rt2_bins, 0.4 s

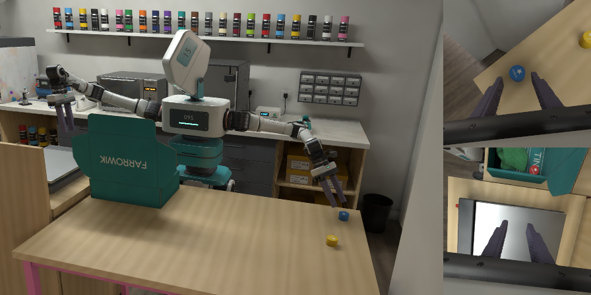R 416 -488 282, 0 14 -99, 100 2 0, 40. L 291 737 68, 30 51 -81, 86 -52 -1, 60. Base. Camera 1747 619 747, -91 -25 -32, -28 96 4

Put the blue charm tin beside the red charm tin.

0 128 128 128 128 128 128 175 136 139 105 128 128 128 141 128 128 128
